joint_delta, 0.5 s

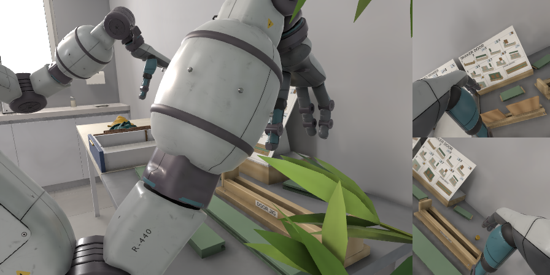R joints 39 16 14 120 19 -111 -4, 633 -371 238, 0 0 -100, 100 0 0, 119, tips 21 -14 152, 30 130 154, 6 130 155. L joints 69 44 -43 116 45 -96 48, 695 192 302, 0 0 -100, -100 0 0, 119, tips 21 13 152, 30 -130 154, 6 -130 154. Torso joints 539. Base. Camera 192 -641 342, 63 75 -21, 76 -65 -4

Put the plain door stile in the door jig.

B502576436
